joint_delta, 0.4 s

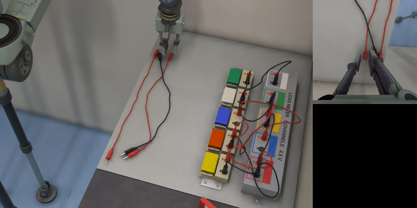R joints -76 109 96 102 76 81 81, 686 227 58, 2 5 -100, -97 25 0, 22. Torso joints 620. Base. Camera 621 -873 1084, 1 64 -77, 100 -2 -1

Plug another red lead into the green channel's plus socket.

R504489514501513489492500 B500500500
